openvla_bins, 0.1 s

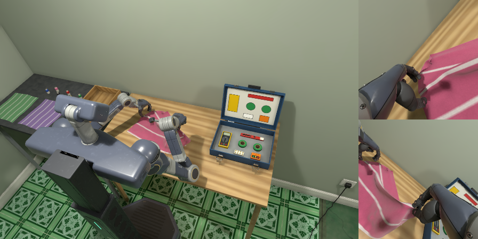R -8 41 1385, 15 56 81, 28 -81 51, 0, tips 15 35 124, 24 47 125, 7 48 125, -10 43 56, -22 42 51. L -232 -46 1690, 10 66 74, -63 62 -47, 50, tips 14 -14 124, 24 -79 125, 6 -79 125, -10 -41 66, -21 -39 60. Base. Camera 1250, -10 -67 -74

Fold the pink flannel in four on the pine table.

128 128 128 128 128 128 1 128 128 128 128 128 128 128 128 128 128 128 128 128 128 128 128 133 134 128 128 128 127 129 126 128 128 128 128 128 130 128 128 128 128 128 128 128 128 128 128
